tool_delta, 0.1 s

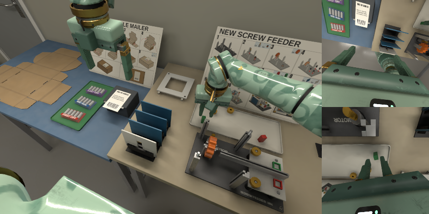R 173 471 368, 0 100 1, -99 0 16, 28. L -138 250 344, 0 100 0, 92 0 -39, 110. Base. Camera 1384, 0 76 65, 100 0 0

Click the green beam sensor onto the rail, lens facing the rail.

R500502503500500501500 L500500500500500500500
